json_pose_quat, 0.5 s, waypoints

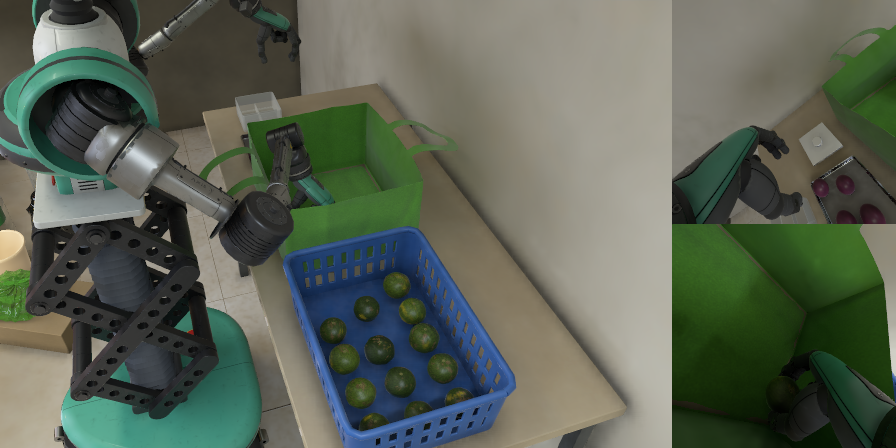R 390 -69 75, -37 -19 -91, 91 -25 -32, 41, tips 15 19 124, 24 75 125, 6 74 125, -10 43 56, -22 42 51. L 446 388 268, -1 0 -100, -100 1 1, 57, tips 15 -11 124, 24 -82 126, 6 -83 125, -10 -41 66, -21 -40 59. Base. Camera 146 -1065 990, 22 72 -66, 95 -30 0
{"right": {"position": [0.390, -0.069, 0.075], "rotation": [0.041, -0.764, -0.609, 0.210], "gripper": 0.041, "thumb": [0.015, 0.019, 0.124], "index": [0.024, 0.075, 0.125], "middle": [0.006, 0.074, 0.125], "ring": [-0.010, 0.043, 0.056], "little": [-0.022, 0.042, 0.051]}, "left": {"position": [0.446, 0.388, 0.268], "rotation": [0.006, 0.703, -0.711, -0.004], "gripper": 0.057, "thumb": [0.015, -0.011, 0.124], "index": [0.024, -0.082, 0.126], "middle": [0.006, -0.083, 0.125], "ring": [-0.010, -0.041, 0.066], "little": [-0.021, -0.040, 0.059]}, "base": [0.000, 0.000, 0.000]}

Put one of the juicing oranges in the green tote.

{"right": {"position": [0.390, -0.069, 0.031], "rotation": [0.041, -0.764, -0.610, 0.206], "gripper": 0.045, "thumb": [0.015, 0.016, 0.124], "index": [0.024, 0.078, 0.126], "middle": [0.006, 0.077, 0.125], "little": [-0.021, 0.042, 0.051]}, "base": [0.000, 0.000, -0.001]}
